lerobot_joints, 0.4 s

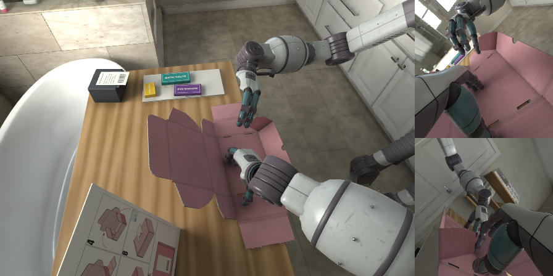R joints 42 32 -16 95 107 -58 -76, 717 -119 80, 34 64 -69, 11 71 70, 66, tips 22 15 153, 30 101 154, 6 101 154. L joints 94 40 -90 88 98 -44 -52, 767 65 21, 21 -1 -98, -5 100 -2, 116, tips 23 10 151, 29 -123 155, 6 -131 155. Torso joints 494. Base. Camera 897 404 723, -7 -59 -81, -99 14 -2
{"right_j1.pos": 41.6, "right_j2.pos": 31.6, "right_j3.pos": -16.2, "right_j4.pos": 94.7, "right_j5.pos": 106.6, "right_j6.pos": -57.8, "right_j7.pos": -76.3, "right_grip.pos": 55, "right_thumb_x.pos": 21.6, "right_thumb_y.pos": 15.0, "right_thumb_z.pos": 153.5, "right_index_x.pos": 29.7, "right_index_y.pos": 100.6, "right_index_z.pos": 154.3, "right_middle_x.pos": 5.9, "right_middle_y.pos": 101.4, "right_middle_z.pos": 154.4, "left_j1.pos": 94.4, "left_j2.pos": 39.6, "left_j3.pos": -89.6, "left_j4.pos": 87.8, "left_j5.pos": 98.2, "left_j6.pos": -43.8, "left_j7.pos": -52.4, "left_grip.pos": 98, "left_thumb_x.pos": 22.8, "left_thumb_y.pos": 9.7, "left_thumb_z.pos": 151.1, "left_index_x.pos": 29.4, "left_index_y.pos": -123.0, "left_index_z.pos": 155.3, "left_middle_x.pos": 6.1, "left_middle_y.pos": -130.6, "left_middle_z.pos": 154.7, "t1.pos": 494.0, "forward.pos": 0.0, "left.pos": 0.0, "turn_left.pos": 0.0}

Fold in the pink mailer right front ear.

{"right_j1.pos": 54.5, "right_j2.pos": 28.6, "right_j3.pos": -17.8, "right_j4.pos": 71.8, "right_j5.pos": 113.3, "right_j6.pos": -78.7, "right_j7.pos": -95.9, "right_grip.pos": 55, "right_thumb_x.pos": 21.5, "right_thumb_y.pos": 15.7, "right_thumb_z.pos": 153.5, "right_index_x.pos": 29.7, "right_index_y.pos": 100.8, "right_index_z.pos": 154.3, "right_middle_x.pos": 6.0, "right_middle_y.pos": 101.6, "right_middle_z.pos": 154.4, "left_j1.pos": 94.5, "left_j2.pos": 38.9, "left_j3.pos": -90.4, "left_j4.pos": 87.1, "left_j5.pos": 97.4, "left_j6.pos": -44.7, "left_j7.pos": -52.5, "left_grip.pos": 85, "left_thumb_x.pos": 23.2, "left_thumb_y.pos": 8.4, "left_thumb_z.pos": 151.2, "left_index_x.pos": 33.4, "left_index_y.pos": -112.0, "left_index_z.pos": 157.3, "left_middle_x.pos": 6.2, "left_middle_y.pos": -130.6, "left_middle_z.pos": 154.7, "t1.pos": 493.2, "forward.pos": 0.0, "left.pos": 0.1, "turn_left.pos": 0.0}
